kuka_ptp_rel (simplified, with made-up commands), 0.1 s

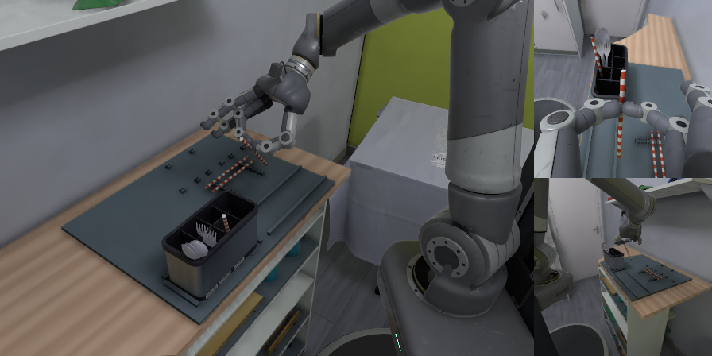R joints 52 9 -11 114 18 99 -78, 417 -243 216, 53 56 -64, 79 -60 14, 0, tips 0 -14 158, 30 94 176, 0 9 160, -30 98 175. Torso joints 566. Base. Camera 404 475 681, -3 -80 -60, -100 2 2

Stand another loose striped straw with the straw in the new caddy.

PTP_REL {A1 0.19, A2 -1.03, A3 0.29, A4 2.09, A5 0.55, A6 2.88, A7 -1.85}
